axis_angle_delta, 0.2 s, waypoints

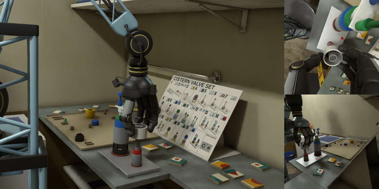R 56 -479 150, 5 -8 -100, 50 -86 9, 53, tips 0 -36 176, 30 28 177, 0 41 179, -30 27 177. Base. Camera -818 -86 447, 89 -41 -19, -40 -91 6

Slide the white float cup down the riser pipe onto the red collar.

position: 0.0 0.0 -2.9; rotation: -0.99 -0.08 -0.06 0.1; gripper: 3.9; thumb: 0.0 1.2 -0.3; index: 0.0 -0.1 0.0; middle: 0.0 -1.9 -0.4; ring: 0.0 0.0 0.0
base: 0.0 0.0 0.0
